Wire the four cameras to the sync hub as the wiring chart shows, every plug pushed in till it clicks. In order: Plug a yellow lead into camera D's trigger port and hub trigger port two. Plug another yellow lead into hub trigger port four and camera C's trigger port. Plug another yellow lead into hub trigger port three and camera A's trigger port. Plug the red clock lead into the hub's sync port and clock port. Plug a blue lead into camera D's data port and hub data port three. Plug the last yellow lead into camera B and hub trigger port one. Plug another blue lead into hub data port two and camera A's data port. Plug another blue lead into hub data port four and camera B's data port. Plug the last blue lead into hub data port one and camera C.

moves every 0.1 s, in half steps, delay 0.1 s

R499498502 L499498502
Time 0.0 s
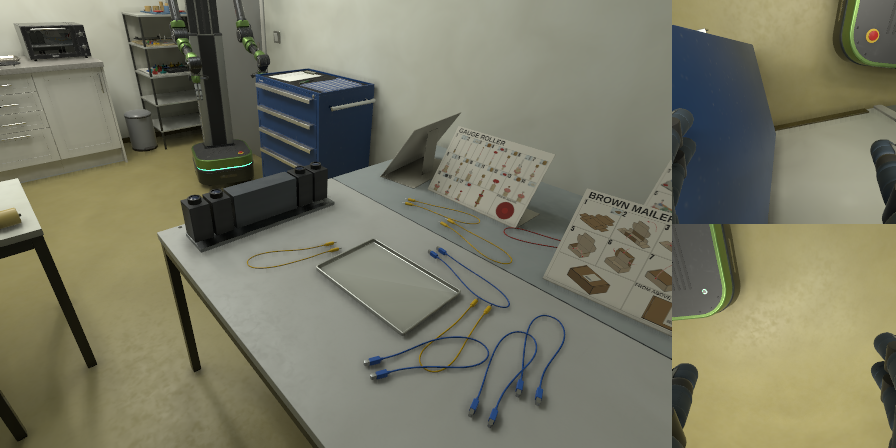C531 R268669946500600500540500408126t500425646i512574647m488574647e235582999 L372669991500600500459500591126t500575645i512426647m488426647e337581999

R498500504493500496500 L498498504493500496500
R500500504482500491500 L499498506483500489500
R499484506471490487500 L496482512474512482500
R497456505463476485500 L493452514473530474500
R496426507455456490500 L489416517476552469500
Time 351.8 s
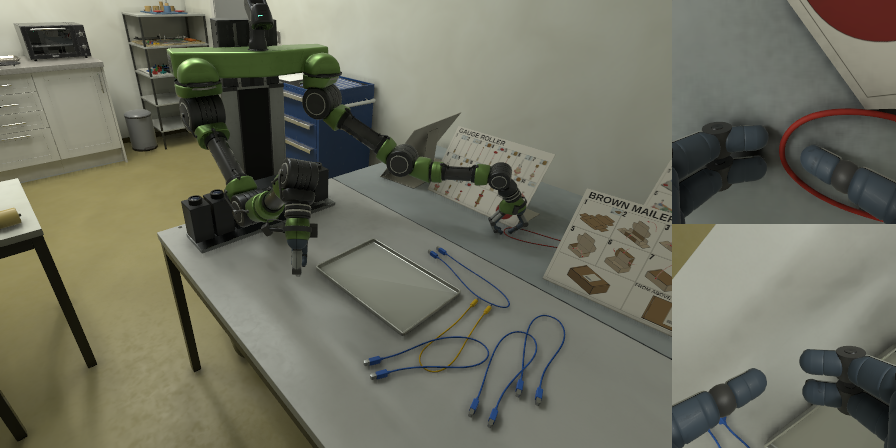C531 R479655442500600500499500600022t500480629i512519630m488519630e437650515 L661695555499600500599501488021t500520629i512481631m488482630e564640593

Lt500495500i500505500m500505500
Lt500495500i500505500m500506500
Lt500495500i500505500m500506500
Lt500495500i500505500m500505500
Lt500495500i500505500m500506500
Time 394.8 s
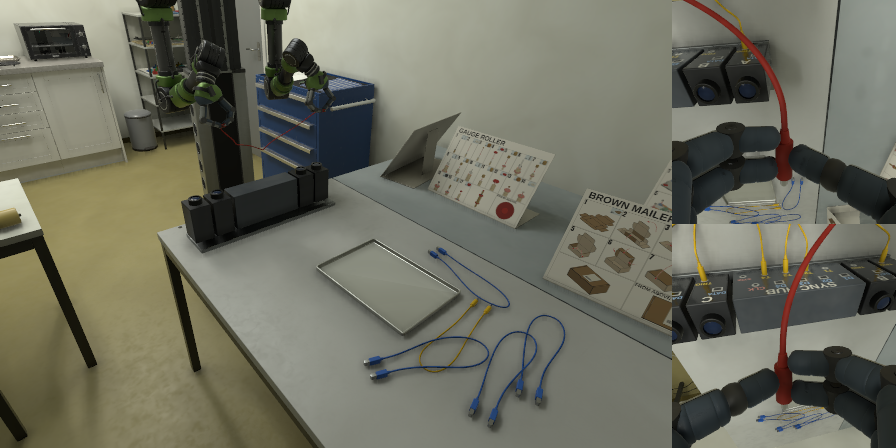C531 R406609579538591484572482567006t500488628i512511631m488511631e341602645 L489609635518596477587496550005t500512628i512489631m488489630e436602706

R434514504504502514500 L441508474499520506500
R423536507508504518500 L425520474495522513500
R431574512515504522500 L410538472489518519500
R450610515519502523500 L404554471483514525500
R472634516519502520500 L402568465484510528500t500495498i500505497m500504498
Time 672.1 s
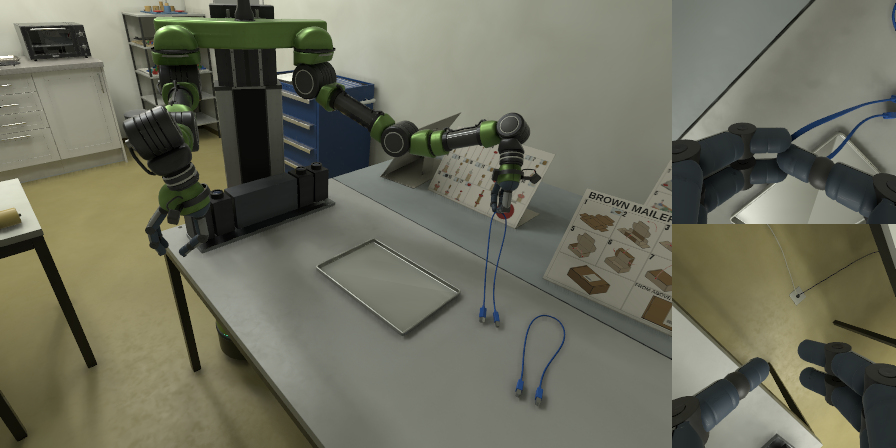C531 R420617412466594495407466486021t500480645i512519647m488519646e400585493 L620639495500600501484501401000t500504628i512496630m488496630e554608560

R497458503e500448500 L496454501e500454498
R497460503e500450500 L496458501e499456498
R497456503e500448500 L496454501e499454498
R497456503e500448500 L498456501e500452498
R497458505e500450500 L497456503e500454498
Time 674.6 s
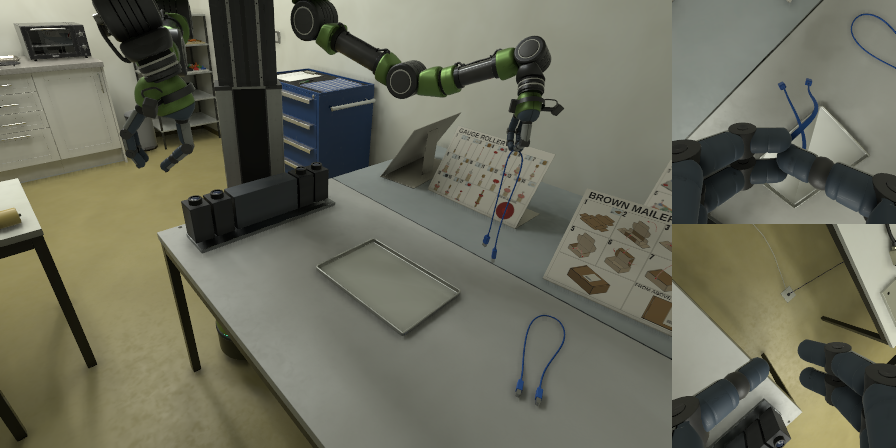C531 R420571412466594495407466486021t500480645i512519647m488519646e400539493 L620593495500600501484501401000t500504628i512496630m488496630e554562560

R495462505e500452500 L495460503e499456498
R495468505e500456500 L495466503e498456500
R495476505e500462500 L497474503e498464500
R497484505e500470500 L498482501e499474498
Le499484498
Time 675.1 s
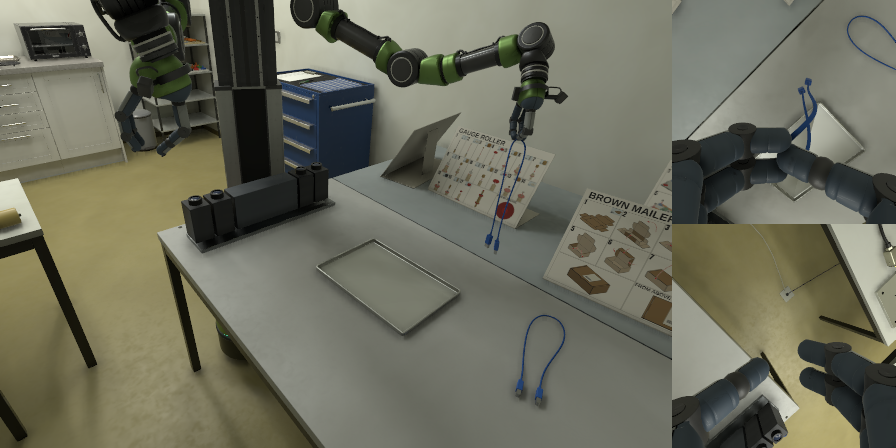C531 R419564412466594495407466486021t500480645i512519647m488519646e399531493 L620586495500600501484501401000t500504628i512496630m488496630e554553560

hold
R497496503
L495494503
hold
L495494503498498500500
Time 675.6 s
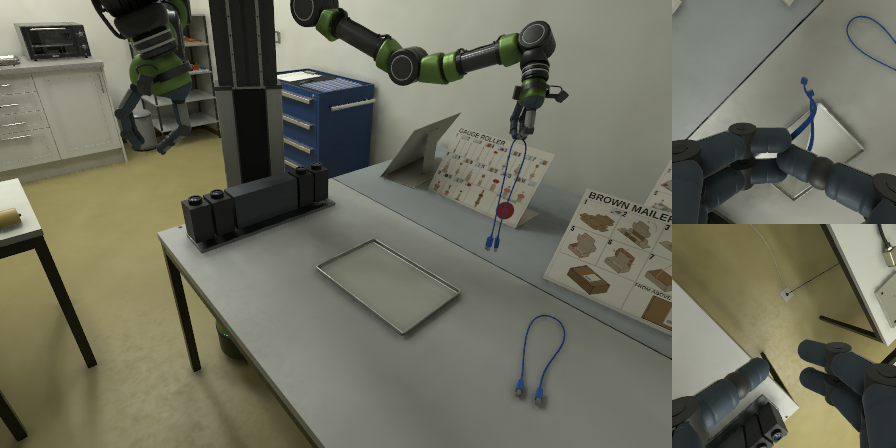C531 R420564412466594495407466486021t500480645i512519647m488519646e399530493 L620586495500600501484501401000t500504628i512496630m488496630e554552560

hold
hold
R498502501492500498500 L493496502499502498500
R500508500483500494500 L487496501499502496500
R501516504471498491500 L481498495498504491500
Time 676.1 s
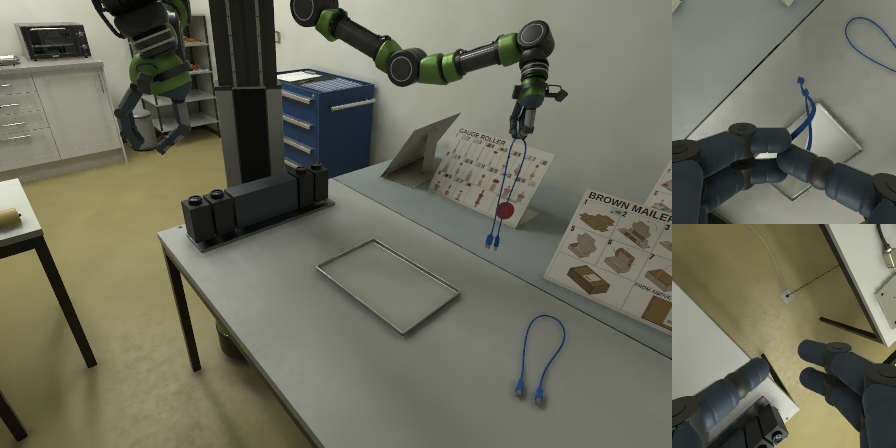C531 R420564411467594493407466487021t500480645i512519647m488519646e399531493 L619585495501600500484500401000t500504628i512496630m488496630e553553560

R499522514462498486500 L474498487499506489500
R495532536458496485500 L465500477498512485500
R490542557459496483500 L454502468499514481500
R491554568468496486500 L444504459501518480500
R491562568478496488500 L437508455501520478500
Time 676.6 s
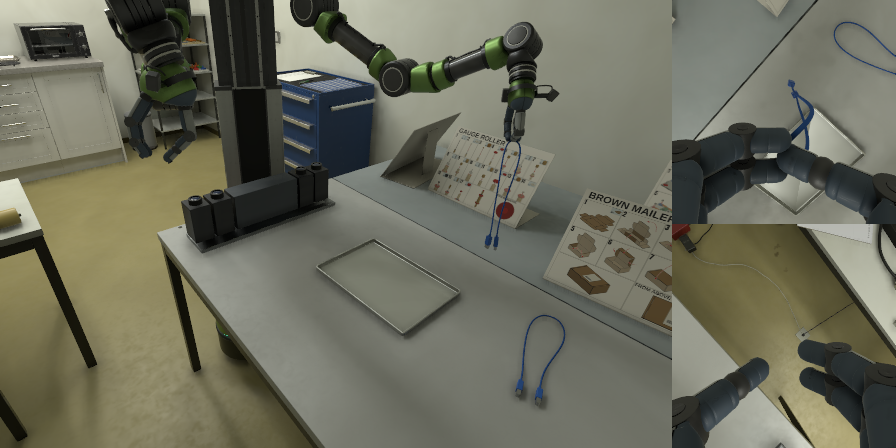C531 R420570417477591465404474493021t500480645i512519647m488519646e397561502 L613586490511599498477501403000t500504628i512496630m488496630e548560559

R497568561490496491500 L430510449503524478500
R498570557496496493500 L425512446504524476500
R498570557500494494500 L413510445502526474500
R497570559500494494500 L399508450501528471500
R497570559501494494500 L380506453500532467500
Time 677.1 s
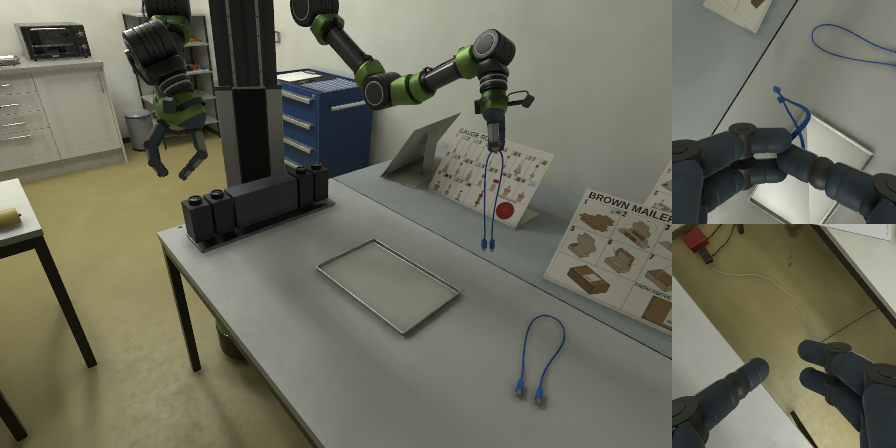C531 R420586430485589458403479492021t500480645i512519647m488519646e393582517 L598589478529596497460509409000t500504628i512496630m488496630e536570554

R497570561503496495500 L363504455501536465500
R499572562505494495500 L347506459501538463500
R499574562505494495500 L340508462502540461500
R499576562507494496500 L336510471503540462500
R499576562509496496500 L334510479505542462500
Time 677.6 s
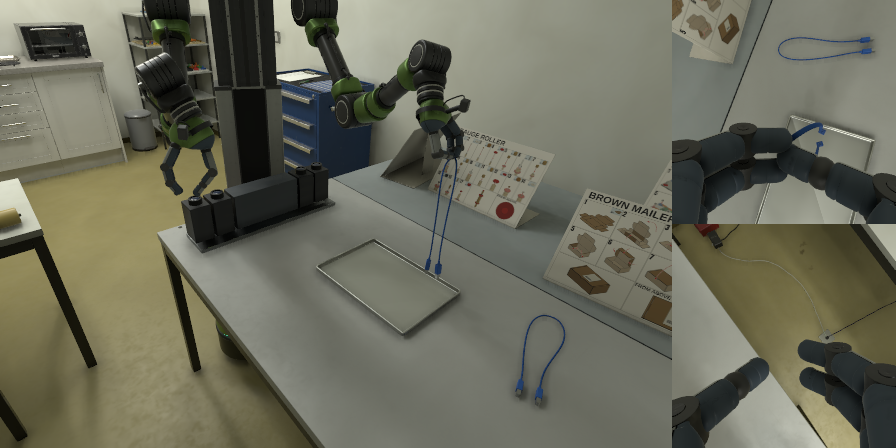C531 R420602443490591460402483487021t500480645i512519647m488519646e389595531 L567590468552584486441523423000t500504628i512496630m488496630e515584553

R498576564509496496500 L335510491505542464500
R500578564511496497500 L335512502507542465500
R499580568514494495500 L336514514507542465500
R501584568516494496500 L337514525507542463500
R499586570516496496500 L340514538507544463500
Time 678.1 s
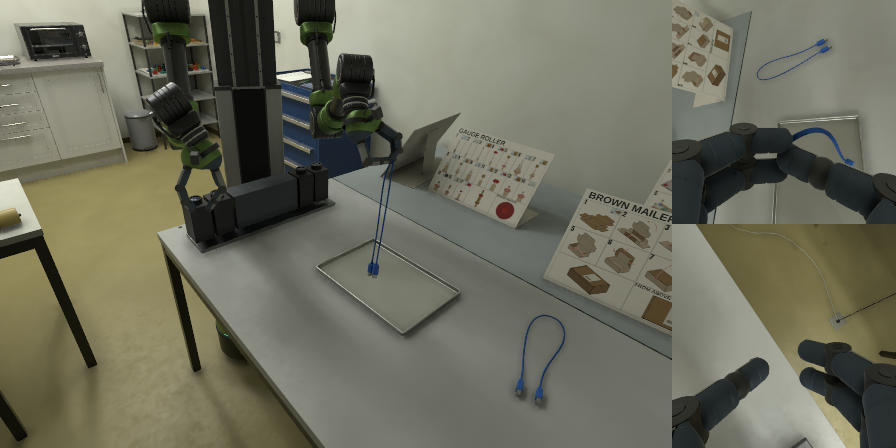C531 R420620457494594467402488482021t500480645i512519647m488519646e386603545 L531593467566568470429545446000t500504628i512496630m488496630e494597561

R501588570516496496500 L341516551507544463500
R500590574519496497500 L348516565509546463500
R501594577521496497500 L353518576510546461500
R503596579522496495500 L363518587510548459500
R503598579524498496500 L371520595511548457500
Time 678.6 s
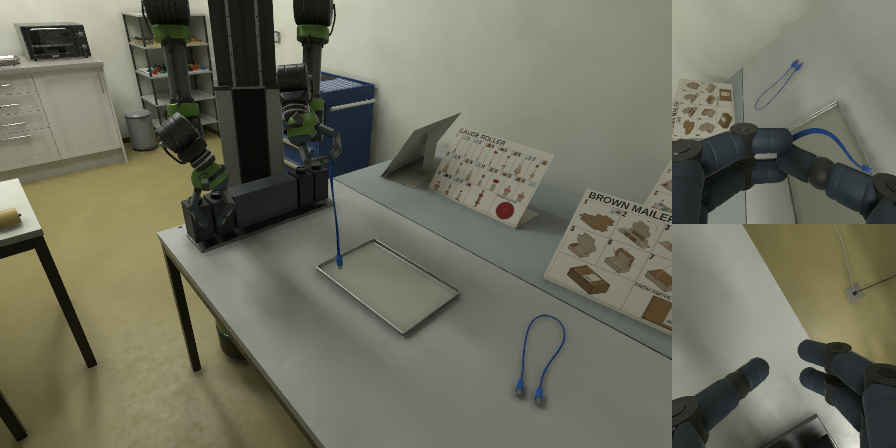C531 R421640473497598481403493478021t500480645i512519647m488519646e382608559 L497596479570550449432569474000t500504628i512497630m488496630e479606579

R502592575523498498500 L388518602513546458500
R502582566521498497500 L404516604512544460500
R502568556517498498500 L422512598510542461500
R501556546515498498500 L435508593509540463500
R500536531511500499500 L450504582506536467500
